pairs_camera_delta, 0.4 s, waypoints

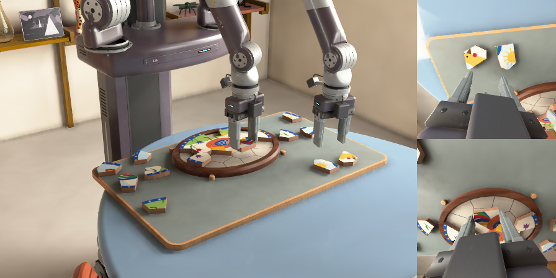R 92 2 1421, 1 91 42, -75 29 -60, 56. L 320 1 1441, -1 90 43, -94 14 -31, 61. Base. Camera 688, 0 -90 -43

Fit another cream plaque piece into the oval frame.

R: position x=-9 y=-18 z=+52 rotation rx=+0.6 ry=+11.1 rz=+5.4 grip=-9 | L: position x=+42 y=+21 z=-14 rotation rx=-0.5 ry=-12.1 rz=-6.5 | base forward=+0 left=+0 turn_left=+0.0
